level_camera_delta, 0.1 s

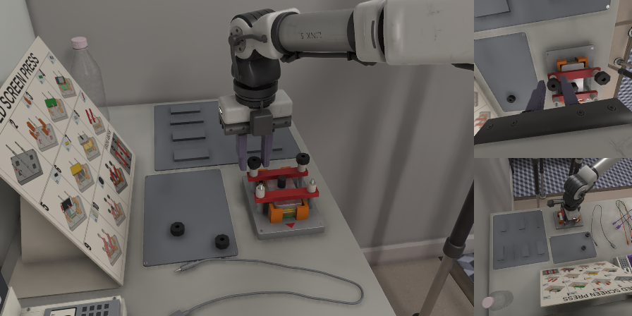R 29 436 621, 0 100 0, 97 0 25, 30. Base. Camera 1268, 0 57 82, 100 0 0

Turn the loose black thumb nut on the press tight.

R500500500500447500500 B500500500
